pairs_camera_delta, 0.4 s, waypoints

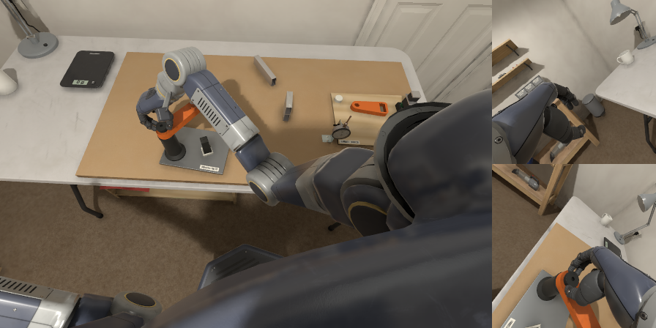R -241 -109 665, 0 45 89, -99 -12 6, 25, tips 14 27 124, 24 67 125, 6 68 124, -9 40 63, -21 39 56. L -632 123 471, -45 18 87, 76 59 27, 40, tips 15 -19 125, 24 -74 125, 6 -74 126, -10 -40 66, -21 -39 59. Base. Head -27 63. Camera 708, 0 -45 -89

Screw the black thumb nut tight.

R: position x=-1 y=-1 z=-1 rotation rx=-0.3 ry=+23.1 rz=+45.4 grip=-15 thumb thumb_x=+3 thumb_y=+17 thumb_z=-5 index index_x=-2 index_y=-8 index_z=-2 middle middle_x=+1 middle_y=-8 middle_z=-2 ring ring_x=+0 ring_y=+0 ring_z=-4 little little_x=+0 little_y=+0 little_z=-3 | L: position x=+0 y=+0 z=+1 grip=+1 thumb thumb_x=+0 thumb_y=-1 thumb_z=+0 index index_x=+0 index_y=+0 index_z=+0 middle middle_x=+0 middle_y=+0 middle_z=+0 ring ring_x=+0 ring_y=+0 ring_z=+0 little little_x=+0 little_y=+0 little_z=-1 | base forward=+0 left=+0 turn_left=+0.0
